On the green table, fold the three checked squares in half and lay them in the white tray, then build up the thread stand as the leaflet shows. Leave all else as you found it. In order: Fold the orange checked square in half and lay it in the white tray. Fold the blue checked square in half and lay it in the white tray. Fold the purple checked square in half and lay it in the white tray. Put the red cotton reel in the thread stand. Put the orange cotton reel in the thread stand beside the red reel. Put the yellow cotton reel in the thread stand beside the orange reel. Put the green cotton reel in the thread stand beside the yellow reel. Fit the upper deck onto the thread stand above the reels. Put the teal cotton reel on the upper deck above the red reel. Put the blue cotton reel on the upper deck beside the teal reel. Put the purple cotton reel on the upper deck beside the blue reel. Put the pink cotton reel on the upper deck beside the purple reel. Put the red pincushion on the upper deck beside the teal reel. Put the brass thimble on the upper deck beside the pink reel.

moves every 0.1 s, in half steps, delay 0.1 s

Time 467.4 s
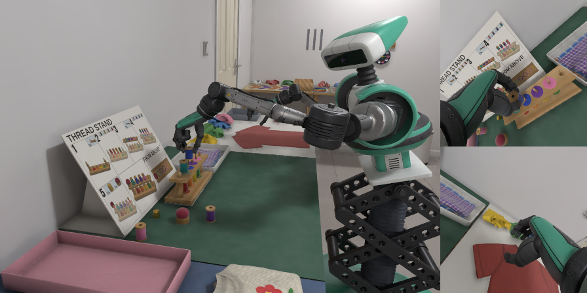C518 R546594648462591513414460530047t514516624i521578625m504578625r487578622l472580610e655602662 L476589515497600500594503467017t516470624i523439626m506437625r490457556l478458551e564553450

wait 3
L500500500
hold
hold
L500502500
hold
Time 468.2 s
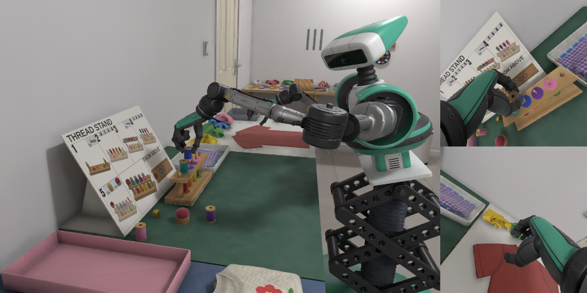C518 R546594648462591513414460530047t514516624i521578625m504578625r487578622l472580610e655602662 L476589515496600500594504467017t516470624i523439626m506437625r490457556l478458551e563553450

L500502500
L500502500
L500504500
L500504500t502475491
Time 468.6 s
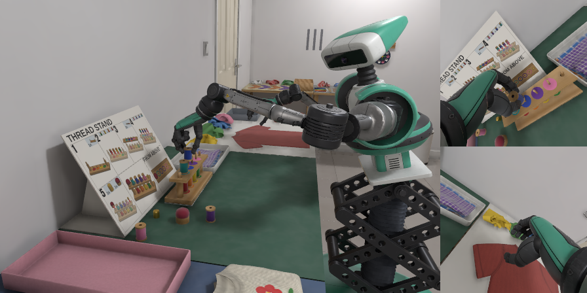C518 R546594648462591513414460530047t514516624i521578625m504578625r487578622l472580610e655602662 L475590515496600500594504467017t516470624i523439626m506437625r490457556l478458551e563553450

L500506500
L500508500
L502510499
L502508499
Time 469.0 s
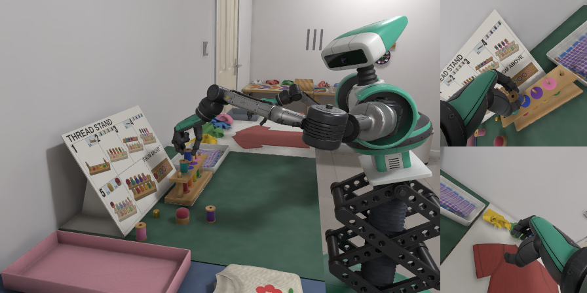C518 R546594648462591513414460530047t514516624i521578625m504578625r487578622l472580610e655602662 L475591515496600500594504467017t515470624i523439626m506437625r490457556l478458551e563553450

L502508499
L500508500
L500510500
L500510500
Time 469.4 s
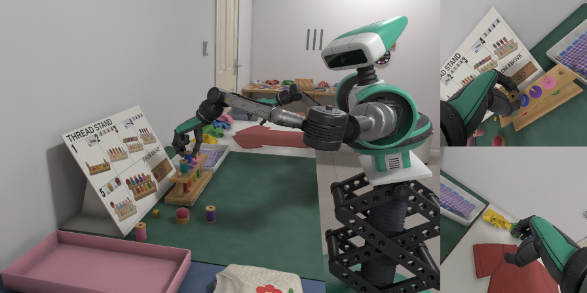C518 R546594648462591513414460530047t514516624i521578625m504578625r487578622l472580610e655602662 L476593515496600500594504467017t515470624i523439626m506437625r490457556l478458551e564554450

L500510500
L500508500
L500508500
L502506499
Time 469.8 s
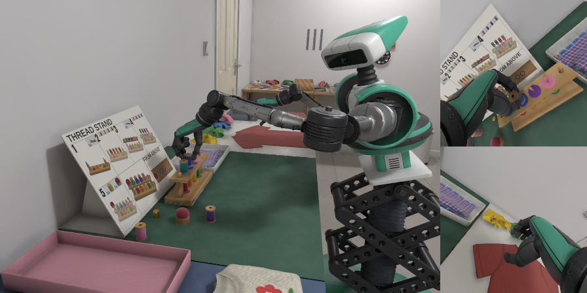C518 R546594648462591513414460530047t514516624i521578625m504578625r487578622l472580610e655602662 L475595515496600500594504467017t515470624i523439626m506437625r490457556l478458551e564555450

L502504499
L500502500
L500504500
L500504500
